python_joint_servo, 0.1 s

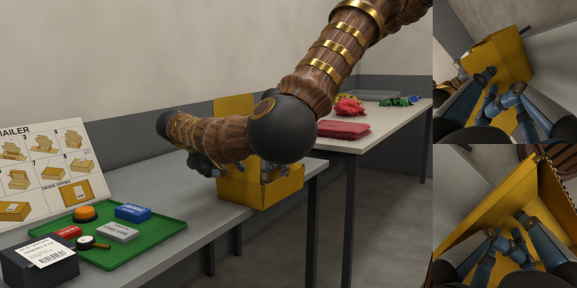R joints 36 66 -118 106 59 -71 -10, 524 -65 811, -1 2 -100, 0 100 2, 0, tips 0 34 124, 32 4 189, 0 34 190, -29 2 189. L joints 83 49 -106 102 99 -69 -60, 529 186 912, -4 -80 -60, -29 58 -76, 0, tips 0 -32 126, 31 -5 190, -1 -37 191, -32 -3 190. Torso joints 458. Base. Camera -123 1105 1255, 59 -77 -23, -80 -60 -2
right.servo_j([0.630, 1.155, -2.052, 1.841, 1.028, -1.248, -0.170])
right.gripper.move(0.000)
right.move_thumb(0.000, 0.034, 0.124)
right.move_index(0.032, 0.004, 0.189)
right.move_middle(0.000, 0.034, 0.190)
right.move_ring(-0.029, 0.002, 0.189)
left.servo_j([1.455, 0.860, -1.847, 1.784, 1.728, -1.205, -1.049])
left.gripper.move(0.000)
left.move_thumb(0.000, -0.032, 0.126)
left.move_index(0.031, -0.005, 0.190)
left.move_middle(-0.001, -0.037, 0.191)
left.move_ring(-0.032, -0.003, 0.190)
torso.move(0.458)
base.move(0.000, 0.000, 0.000)

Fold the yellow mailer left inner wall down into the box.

right.servo_j([0.624, 1.145, -2.063, 1.825, 1.012, -1.241, -0.166])
right.move_thumb(0.000, 0.034, 0.122)
right.move_index(0.032, 0.005, 0.189)
right.move_middle(-0.001, 0.032, 0.190)
right.move_ring(-0.032, 0.002, 0.190)
left.servo_j([1.404, 0.896, -1.853, 1.873, 1.599, -1.173, -1.133])
left.move_thumb(0.000, -0.034, 0.123)
left.move_index(0.031, -0.005, 0.189)
left.move_middle(-0.001, -0.032, 0.189)
